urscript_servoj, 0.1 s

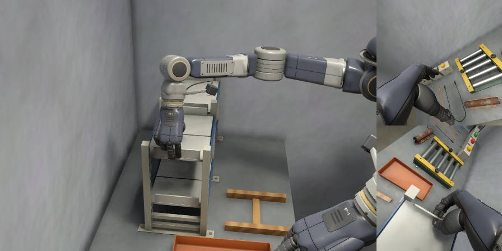R joints 20 90 -80 40 97 -86 -60, 629 -165 1142, -4 -32 -95, 17 93 -32, 6, tips 15 35 124, 23 55 125, 7 56 125, -10 43 56, -22 41 51. L joints 80 86 -46 99 82 -98 14, 434 403 1308, 0 0 -100, -100 0 0, 96, tips 15 12 123, 21 -106 124, 4 -106 125, -13 -107 122, -28 -104 102. Torso joints 725. Base. Camera 636 831 1812, -3 -86 -51, -100 3 1
servoj([0.3405, 1.5656, -1.3877, 0.6971, 1.6953, -1.5063, -1.0450]) # right
rq_move(240) # right
set_thumb([0.015, 0.035, 0.124]) # right
set_index([0.023, 0.055, 0.125]) # right
set_middle([0.007, 0.056, 0.125]) # right
set_ring([-0.010, 0.043, 0.056]) # right
set_little([-0.022, 0.041, 0.051]) # right
servoj([1.3951, 1.5024, -0.8083, 1.7305, 1.4308, -1.7115, 0.2404]) # left
rq_move(0) # left
set_thumb([0.015, 0.012, 0.123]) # left
set_index([0.021, -0.106, 0.124]) # left
set_middle([0.004, -0.106, 0.125]) # left
set_ring([-0.013, -0.107, 0.122]) # left
set_little([-0.028, -0.104, 0.102]) # left
set_torso([0.725])
set_base([0.000, 0.000, 0.0000])

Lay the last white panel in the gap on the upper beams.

rq_move(212) # right
set_thumb([0.015, 0.031, 0.124]) # right
set_index([0.023, 0.062, 0.125]) # right
set_middle([0.007, 0.062, 0.125]) # right
set_ring([-0.010, 0.041, 0.060]) # right
set_little([-0.022, 0.040, 0.054]) # right
set_base([0.000, 0.000, 0.0003])
